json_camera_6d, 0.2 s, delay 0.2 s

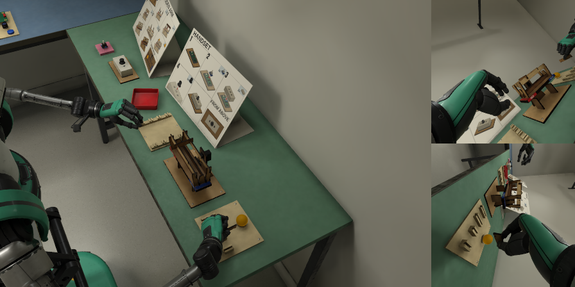R 30 269 1310, 58 13 80, -46 -76 45, 0, tips 15 39 124, 16 54 126, 6 44 67, -10 41 60, -22 41 55. L -283 -69 1523, 79 50 34, -58 45 68, 14, tips 15 -32 124, 24 -61 126, 7 -62 126, -10 -41 66, -21 -39 59. Base. Camera 1266, 4 -66 -75
{"right": {"position": [0.030, 0.269, 1.310], "rotation": [-0.671, 0.634, 0.385, -0.461, -0.763, 0.454], "gripper": 0.000, "thumb": [0.015, 0.039, 0.124], "index": [0.016, 0.054, 0.126], "middle": [0.006, 0.044, 0.067], "ring": [-0.010, 0.041, 0.060], "little": [-0.022, 0.041, 0.055]}, "left": {"position": [-0.283, -0.069, 1.523], "rotation": [-0.189, 0.740, -0.646, -0.579, 0.447, 0.682], "gripper": 0.014, "thumb": [0.015, -0.032, 0.124], "index": [0.024, -0.061, 0.126], "middle": [0.007, -0.062, 0.126], "ring": [-0.010, -0.041, 0.066], "little": [-0.021, -0.039, 0.059]}, "base": [0.000, 0.000, 0.000]}

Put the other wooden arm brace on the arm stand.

{"right": {"position": [0.001, 0.179, 1.319], "rotation": [-0.671, 0.633, 0.386, -0.462, -0.764, 0.450], "gripper": 0.000, "thumb": [0.016, 0.043, 0.123], "index": [0.017, 0.047, 0.124], "middle": [0.006, 0.044, 0.067], "ring": [-0.011, 0.041, 0.060], "little": [-0.021, 0.040, 0.055]}, "left": {"position": [-0.283, -0.069, 1.523], "rotation": [-0.189, 0.740, -0.646, -0.579, 0.447, 0.681], "gripper": 0.014, "thumb": [0.015, -0.032, 0.124], "index": [0.023, -0.061, 0.126], "middle": [0.007, -0.062, 0.125], "ring": [-0.010, -0.041, 0.065], "little": [-0.021, -0.039, 0.059]}, "base": [0.000, 0.000, 0.000]}
